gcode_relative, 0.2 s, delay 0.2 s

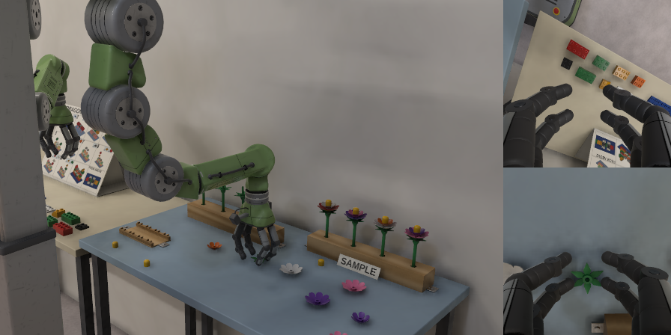R 438 -244 801, 0 0 -100, 5 100 0, 36, tips 18 -26 147, 18 26 147, -18 25 146, -18 -25 146. L 333 441 976, 0 0 -100, -38 93 0, 36, tips 18 26 147, 18 -26 147, -18 -25 147, -18 26 147. Base. Camera -650 -1084 1453, 75 59 -29, 62 -78 1

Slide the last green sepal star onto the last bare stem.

T1 G91 G1 X-0.5 Y-0.4 Z-0.8 A0.0 B0.0 C0.0 S28.6
T1 M100 (thumb) 0.0 5.2 0.0
T1 M100 (index) 0.0 -5.2 0.1
T1 M100 (middle) 0.0 -5.1 0.5
T1 M100 (ring) 0.0 5.0 -0.3
